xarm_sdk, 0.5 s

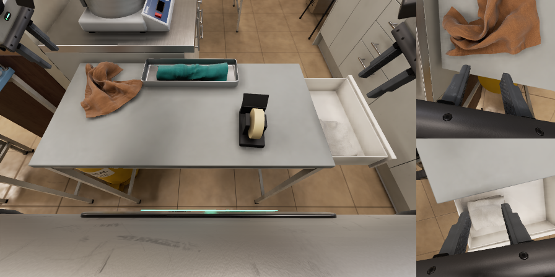R 390 -354 975, 10 16 -98, 100 0 10, 45. L 499 410 960, 23 -4 -97, -97 12 -23, 44. Base. Head 0 62. Camera 104 0 1250, 47 0 -88, 0 -100 0
right.set_servo_cartesian([389.5, -353.9, 974.8, 174.3, -9.1, 90.8])
right.set_gripper_position(347)
left.set_servo_cartesian([499.1, 410.1, 960.0, -166.7, -0.9, -97.3])
left.set_gripper_position(339)
base.move(0.0, 0.0, 0.0)
head.move(0.1, 62.0)

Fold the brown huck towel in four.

right.set_servo_cartesian([385.8, -243.9, 1010.2, 177.8, -22.9, 90.6])
left.set_servo_cartesian([475.6, 391.8, 931.7, -171.5, 1.6, -103.2])
head.move(0.3, 61.9)
